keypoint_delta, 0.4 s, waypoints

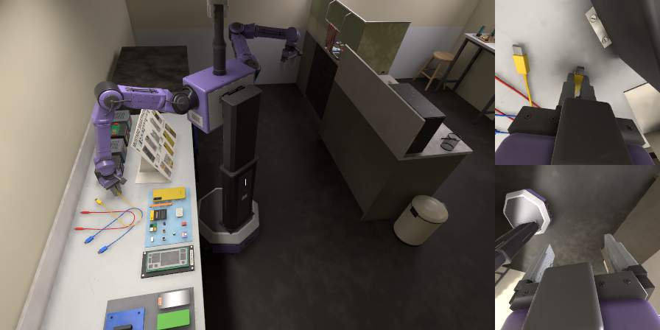R 305 829 1728, 0 100 0, 69 0 72, 94. L -603 1139 899, 0 100 0, 61 0 79, 14. Base. Camera 1154, 4 71 70, 100 -6 0

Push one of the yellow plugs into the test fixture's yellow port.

L497443504493501489510501510 B500500500
